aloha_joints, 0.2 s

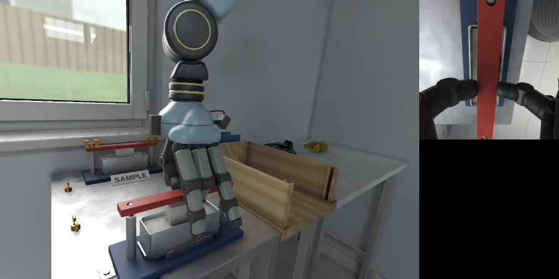R joints 21 42 35 124 -46 31 -111, 575 74 957, -3 1 -100, -94 34 3, 20, tips 0 -26 157, 30 106 172, 0 18 160, -30 95 177. Torso joints 631. Camera 345 354 1147, 53 -82 -21, -83 -56 7
[0.368, 0.727, 0.602, 2.157, -0.807, 0.534, -1.940, 0.13, 0.000, -0.026, 0.157, 0.030, 0.106, 0.172, 0.000, 0.018, 0.160, -0.030, 0.095, 0.177, 0.631]

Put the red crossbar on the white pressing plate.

[0.355, 0.737, 0.587, 2.157, -0.821, 0.521, -1.928, 0.04, 0.000, -0.018, 0.155, 0.030, 0.108, 0.170, 0.000, 0.005, 0.153, -0.030, 0.095, 0.177, 0.632]
